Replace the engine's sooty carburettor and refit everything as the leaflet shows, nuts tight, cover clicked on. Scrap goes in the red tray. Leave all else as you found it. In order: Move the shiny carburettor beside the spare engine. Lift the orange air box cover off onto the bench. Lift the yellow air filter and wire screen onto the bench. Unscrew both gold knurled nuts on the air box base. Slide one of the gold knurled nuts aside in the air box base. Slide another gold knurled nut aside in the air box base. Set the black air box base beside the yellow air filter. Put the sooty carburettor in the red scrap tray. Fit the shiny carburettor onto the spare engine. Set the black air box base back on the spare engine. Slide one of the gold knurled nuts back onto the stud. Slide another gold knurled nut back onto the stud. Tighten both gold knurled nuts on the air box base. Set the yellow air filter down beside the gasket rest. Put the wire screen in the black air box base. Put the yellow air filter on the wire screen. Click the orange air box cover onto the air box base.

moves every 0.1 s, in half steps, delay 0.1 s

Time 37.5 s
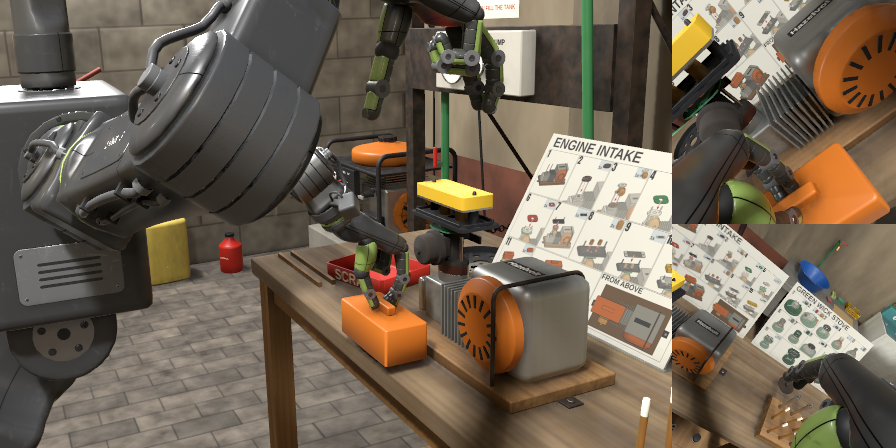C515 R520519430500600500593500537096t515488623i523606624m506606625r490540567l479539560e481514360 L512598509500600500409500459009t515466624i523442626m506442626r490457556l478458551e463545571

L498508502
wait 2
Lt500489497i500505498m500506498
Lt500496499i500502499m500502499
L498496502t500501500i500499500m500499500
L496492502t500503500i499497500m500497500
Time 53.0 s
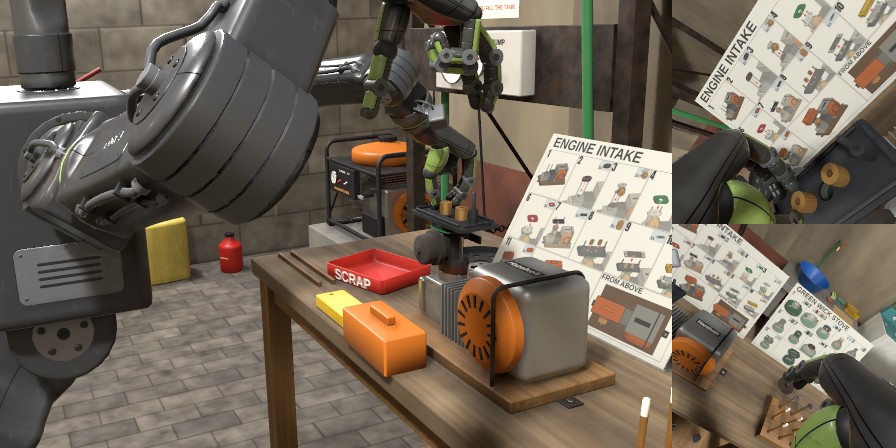C515 R520519430500600500593500537096t515488623i523606624m506606625r490540567l479539560e481514360 L539566535491597521409500459016t512470624i524439625m506439625r490460566l479461560e466525567

L530496426t504494499i500499500
L505498450t501498500
L481496481t505494499
L466498528
L460498564
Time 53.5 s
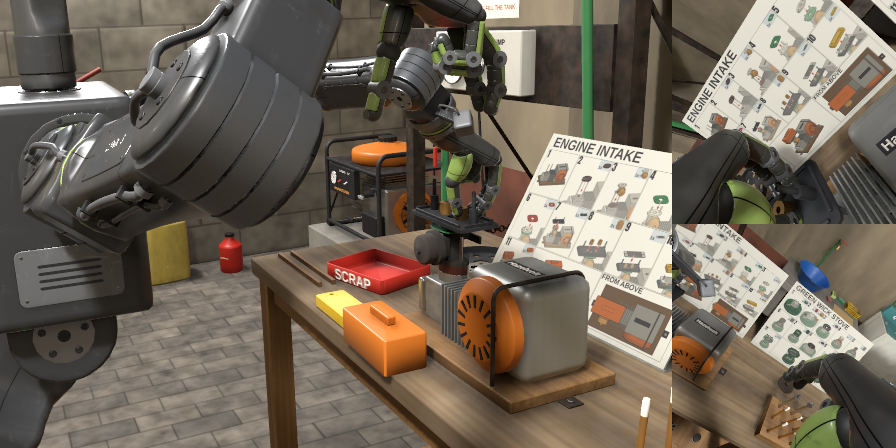C515 R520519429500600500593500537096t515488623i523606624m506606625r490540567l479539560e481514360 L544566519491597521409500459015t515468624i524439625m506438626r490460566l479461560e472525555

L457500580t500501500
L463500578i499506499e464498562
L487500555
L511498523m500504499
L527498478m500501499
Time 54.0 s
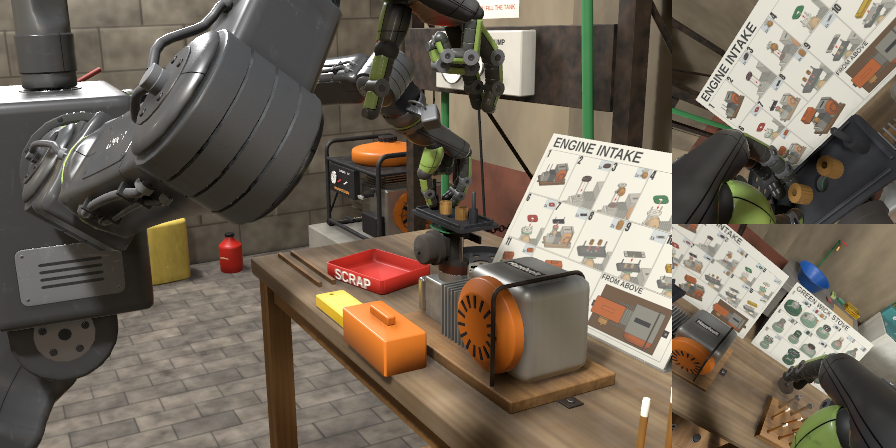C515 R520519430500600500593500537096t515488623i523606624m506606625r490540567l479539560e481514360 L537566536491597521409501459016t515468624i524436626m506438625r490460566l479461560e464525570

L533498442m500500499
L535498422t503497500m500499500
L530498426t504494500
L503498452t501498500
L479496483t505493499
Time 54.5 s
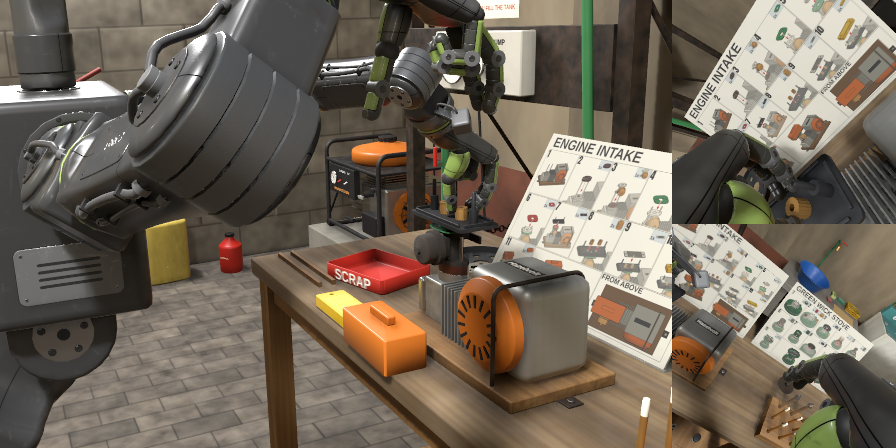C515 R520519429500600500593500537096t515488623i523606624m506606625r490540567l479539560e481514360 L545566522490597521409499459019t511473625i524439625m506439625r490460566l479461560e472526555

L466496528t501498499e484496537
L462498564e472496560
L459500580m499506499e464500570
L461500578
L487498553
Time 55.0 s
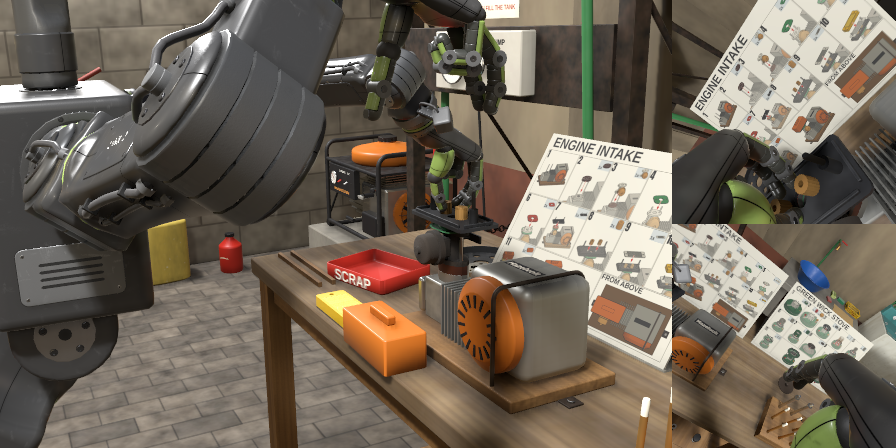C515 R520519430500600500593500537096t515488623i523606624m506606625r490540567l479539560e481514360 L538566529492598521409501459015t515467624i524438626m507435626r490460566l479461560e467525566

L511498523m500503499
L527498478i499504499
L531498442i500501500m500499500
L535498422t503498500m500499500
L530498426t504494500i500499500
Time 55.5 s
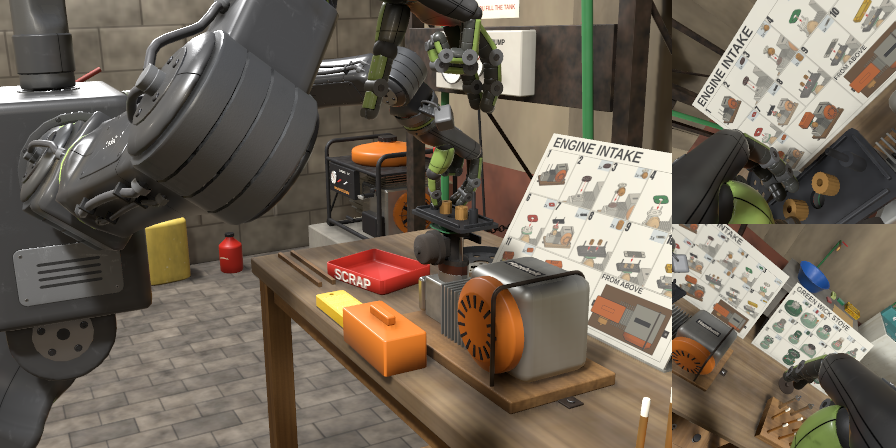C515 R520519430500600500593500537096t515488623i523606624m506606625r490540567l479539560e481514360 L541566531491597521409500459018t512472625i524440625m506439625r490460566l479461560e468526564

L505498450t501498500
L481496481t506494499e498492500
L466498528t501498499
L460498564
L457500580t499501500m499506498
